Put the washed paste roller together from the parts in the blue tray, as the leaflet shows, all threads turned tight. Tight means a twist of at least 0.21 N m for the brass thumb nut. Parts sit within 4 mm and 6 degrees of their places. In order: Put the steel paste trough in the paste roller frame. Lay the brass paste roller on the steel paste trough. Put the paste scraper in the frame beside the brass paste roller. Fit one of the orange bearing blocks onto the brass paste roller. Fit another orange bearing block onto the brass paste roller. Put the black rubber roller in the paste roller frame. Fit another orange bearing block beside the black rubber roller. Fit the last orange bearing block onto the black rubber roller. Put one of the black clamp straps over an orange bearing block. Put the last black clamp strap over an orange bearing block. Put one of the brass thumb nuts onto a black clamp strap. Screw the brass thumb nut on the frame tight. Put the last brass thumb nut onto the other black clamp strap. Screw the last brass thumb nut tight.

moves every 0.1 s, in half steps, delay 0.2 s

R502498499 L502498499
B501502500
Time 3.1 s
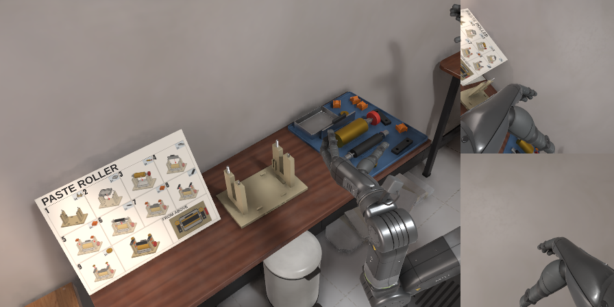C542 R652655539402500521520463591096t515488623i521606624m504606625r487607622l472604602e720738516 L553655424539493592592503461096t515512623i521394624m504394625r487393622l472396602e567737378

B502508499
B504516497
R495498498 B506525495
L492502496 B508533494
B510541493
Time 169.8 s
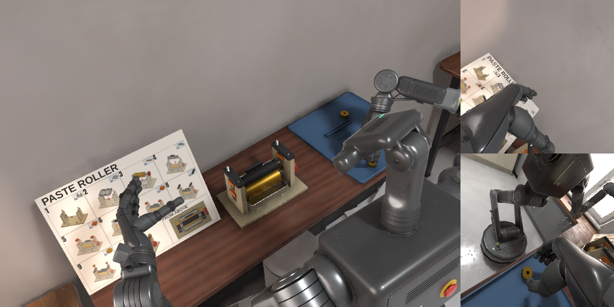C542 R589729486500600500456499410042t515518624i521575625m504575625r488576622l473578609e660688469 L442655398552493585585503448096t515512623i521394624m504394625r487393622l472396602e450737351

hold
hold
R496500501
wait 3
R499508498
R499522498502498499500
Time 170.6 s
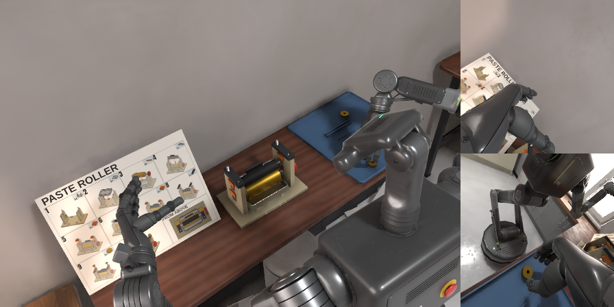C542 R588730486500600500456500410042t515518624i521575625m504575625r488576622l473578609e659688470 L442655398552493585585503448096t515512623i521394624m504394625r487393622l472396602e450737351

R500538500
R500546500
R500540500
R502528499
R502514499
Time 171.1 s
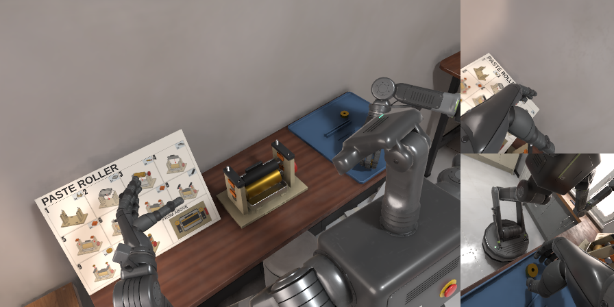C542 R588738486500600500457500410042t515518624i521575625m504575625r488576622l473578609e659690470 L442655398552493585585503448096t515512623i521394624m504394625r487393622l472396602e450737351

hold
hold
Rt500502500i500498500m500497500r500497500l500499500
Rt500504500i500495500m500495500r500495500l500496500
Rm500495500r500494500
Rt500504500i500496500m500495500r500494500l500496500
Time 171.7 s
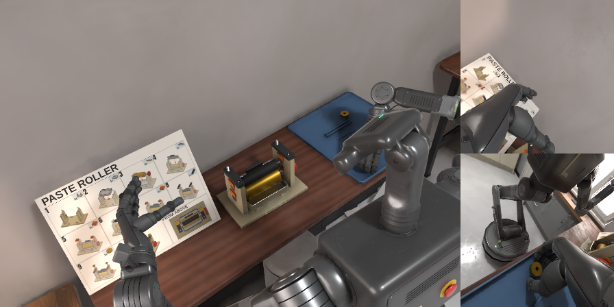C542 R588740486500600500457500410038t515520624i521573625m504573625r488573622l473577609e659691469 L442655398552493585585503448096t515512623i521394624m504394625r487393622l472396602e450737351

Ri500496500m500495500r500494500l500496500
Rt500503500i500496500m500495500r500494500l500496500
Rt499503500i500496500m500495500r500494500l500496500
Ri500496500m500495500r500494500l500495500
Rt500503500i500496500m500497500r500494500l500495500
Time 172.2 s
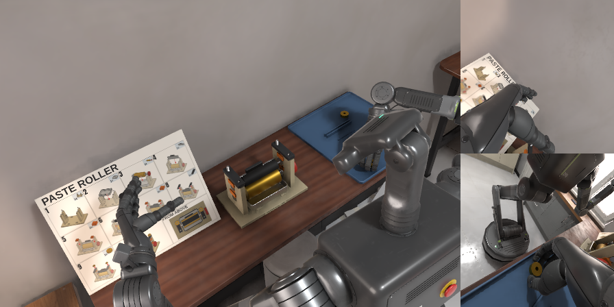C542 R588740486500600500457500410027t516524624i521567625m504566625r488564622l473571609e659691469 L442655398552493585585503448096t515512623i521394624m504394625r487393622l472396602e450737351

Rt500499500i500495500m500500499r500494500l500495500
Ri500495500r500494500l500494500
Rt500502500i499500500m500498500r500500499l500494500
Rt501508499i499499499m500496500
Rt501509499
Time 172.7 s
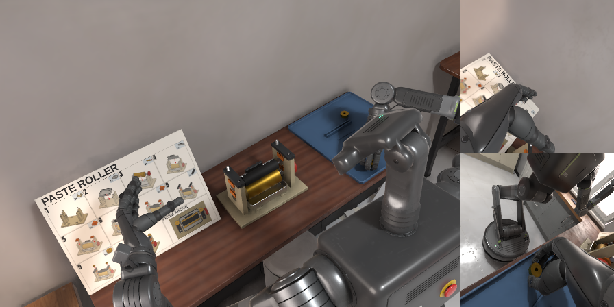C542 R588740486500600500457500410024t515524624i521562626m504564625r488555622l473562610e659691469 L442655398552493585585503448096t515512623i521394624m504394625r487393622l472396602e450737351

Ri500497499
Rt500508498
Rm501497498
hold
hold
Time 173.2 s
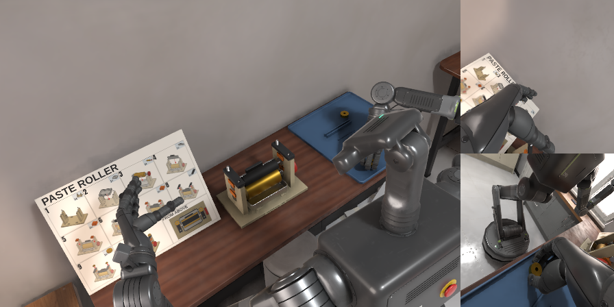C542 R588740486500600500457500410022t516526624i521563625m504563626r488558621l473559609e659691469 L442655398552493585585503448096t515512623i521394624m504394625r487393622l472396602e450737351

hold
R497486499
R493472498
R472456493
R447444487e465486527
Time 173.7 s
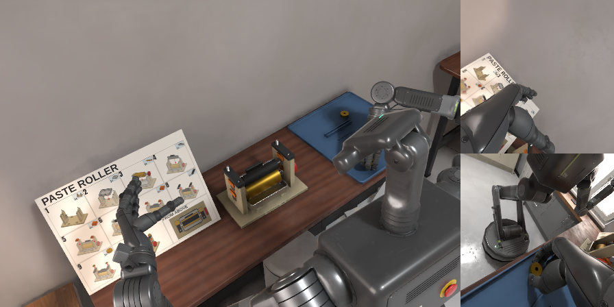C542 R588738486500600500457500410022t516526624i521563625m504564625r488558621l473559609e659691470 L442655398552493585585503448096t515512623i521394624m504394625r487393622l472396602e450737351

R419436482i500496499m500496499e448482538
R405432478t499509498i500495499m500495499
R401432478t499510498
R401432478m500495498
R403430477t500511498i500494499m500493498r500499501l500499500
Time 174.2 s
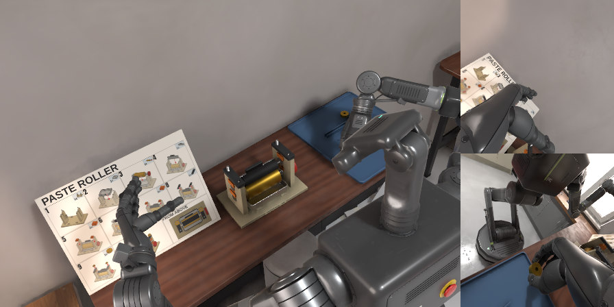C542 R569723482501600500457501410022t515527624i521562625m504564626r488558621l473559609e646687478 L442655398552493585585503448096t515512623i521394624m504394625r487393622l472396602e450737351

R403432477i500494498e414470533
R403434477e408462526
R400436476e406462521
R396440475e397464515
R396450475e397470509
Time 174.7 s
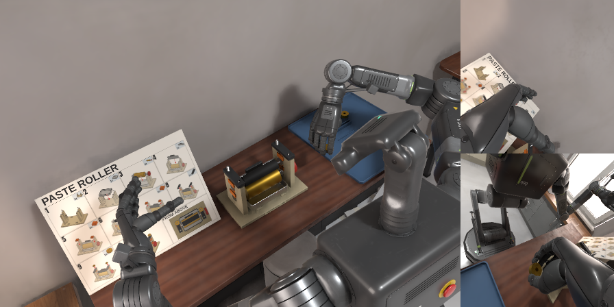C542 R545707476501600500457501410021t515526624i522561625m504563626r488557622l473558609e624680485 L442655398552493585585503448096t515512623i521394624m504394625r487393622l472396602e449737351

R391458475t501512497i499496499e393468502
R389466474501502502500
R386478472
R384484473
R384492473e388484472
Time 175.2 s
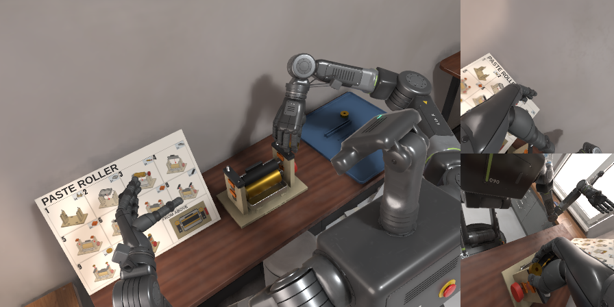C542 R518698470501600500456500410021t515527624i521562625m504563626r488557622l473558609e598673485 L442655398552493585585503448096t515512623i521394624m504394625r487393622l472396602e449737351

R384496473e385482462
R384498473e383484452
R386498472e379488441
R393500474e384482431
R405500478e396478422
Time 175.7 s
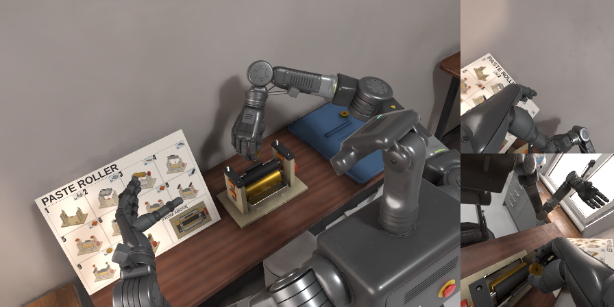C542 R490697464501600500456500410021t515527624i521562625m504563626r488557622l473558609e569669475 L442655398552493585585503448096t515512623i521394624m504394625r487393622l472396602e449737351

R436504487e423486438
R466510493
R491510499
hold
hold
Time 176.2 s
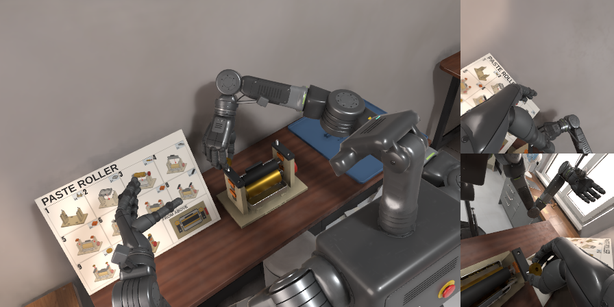C542 R475699460501600500456500410021t515527624i521562625m504563626r488557622l473558609e554667463 L442655398552493585585503448096t515512623i521394624m504394625r487393622l472396602e449737351

hold
hold
R502498499
hold
R504502499
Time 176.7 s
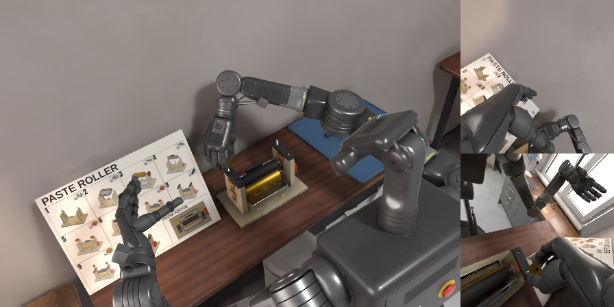C542 R475699460500600500456500410021t515527624i521562625m504563626r488557622l473558609e554667463 L442655398552493585585503448096t515512623i521394624m504394625r487393622l472396602e449737351

R506506498
R506510500m501493497
R504510501
hold
hold
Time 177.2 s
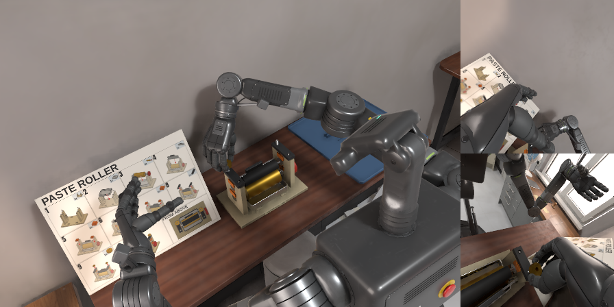C542 R475701460500600500456500410021t515527624i521562625m504563626r488557622l473558609e555668464 L442655398552493585585503448096t515512623i521394624m504394625r487393622l472396602e449737351

hold
R503500501
R504498501
hold
hold
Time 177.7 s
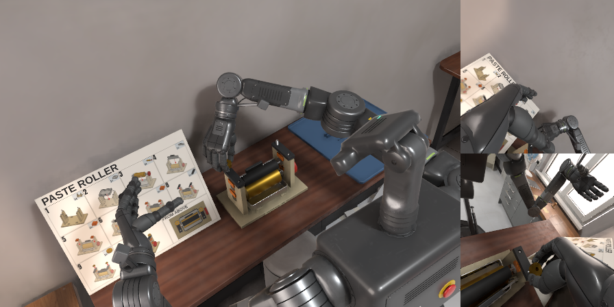C542 R475701460500600500456500410021t515527624i521562625m504563626r488557622l473558609e554668464 L442655398552493585585503448096t515512623i521394624m504394625r487393622l472396602e449737351

R503500501
hold
R502500499
R504500499
hold
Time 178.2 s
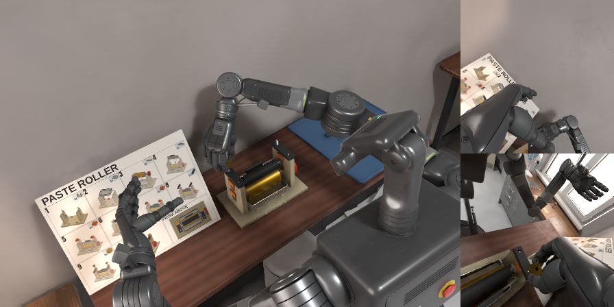C542 R475701460500600500456500410021t515527624i521562625m504563626r488557622l473558609e554668464 L442655398552493585585503448096t515512623i521394624m504394625r487393622l472396602e449737351

R506500500
hold
R505500502
hold
R502498499
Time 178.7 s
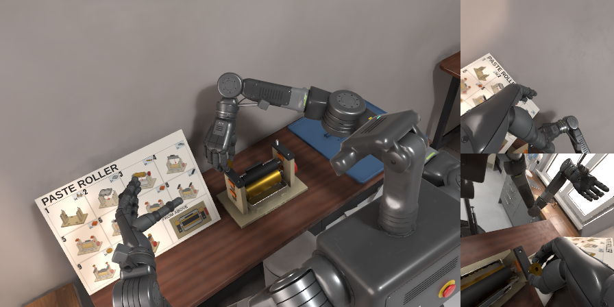C542 R475701460500600500456500410021t515527624i521562625m504563626r488557622l473558609e555669465 L442655398552493585585503448096t515512623i521394624m504394625r487393622l472396602e449737351

hold
R501498497
hold
R504498499
R504500499
